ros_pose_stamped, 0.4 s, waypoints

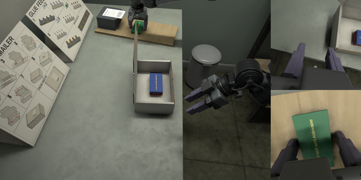R 638 -455 29, -4 -15 -99, -97 26 0, 77. L 487 200 169, 64 -4 -76, -7 -100 -1, 42. Base. Camera 689 629 791, -2 -63 -78, -100 3 0
right_pose: {position: {x: 0.6380, y: -0.4548, z: 0.0290}, orientation: {x: 0.607, y: -0.791, z: 0.047, w: 0.061}}
right_gripper: {position: 0.0775}
left_pose: {position: {x: 0.4866, y: 0.2004, z: 0.1686}, orientation: {x: 0.939, y: -0.036, z: 0.343, w: 0.008}}
left_gripper: {position: 0.0421}
base: {forward: 0.0000, left: 0.0000, turn_left: 0.000}

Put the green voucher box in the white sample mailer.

right_pose: {position: {x: 0.6375, y: -0.4548, z: 0.0278}, orientation: {x: 0.611, y: -0.788, z: 0.053, w: 0.060}}
right_gripper: {position: 0.0545}
left_pose: {position: {x: 0.4875, y: 0.1998, z: 0.1682}, orientation: {x: 0.939, y: -0.036, z: 0.343, w: 0.008}}
base: {forward: 0.0000, left: -0.0004, turn_left: 0.000}
